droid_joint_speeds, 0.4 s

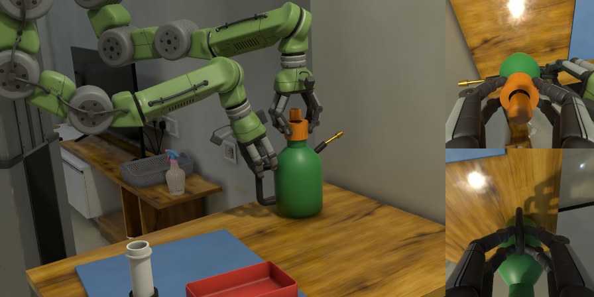R joints -25 -17 61 60 150 101 54, 519 12 131, 30 17 -94, -49 87 0, 10, tips 18 -13 146, 18 13 146, -18 13 146, -18 -13 146. L joints -15 20 63 20 46 -129 90, 597 55 218, 0 0 -100, -88 -48 0, 38, tips 19 27 146, 18 -28 146, -18 -28 146, -18 28 146. Torso joints 798. Base. Camera 692 -1362 580, -19 94 -27, 98 17 -8

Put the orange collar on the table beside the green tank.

[0.00, 0.00, 0.01, 0.00, -0.01, 0.02, -0.01, 1.00, 0.000, 0.000, 0.000, 0.000, 0.000, 0.000, 0.000, 0.000, 0.000, 0.000, 0.000, 0.000, 0.00, 0.03, 0.11, -0.20, -0.04, 0.08, 1.81, 0.81, 0.000, 0.000, 0.000, 0.000, 0.000, 0.000, 0.000, 0.000, 0.000, 0.000, 0.000, 0.000, -0.006, 0.000, 0.000, 0.000]
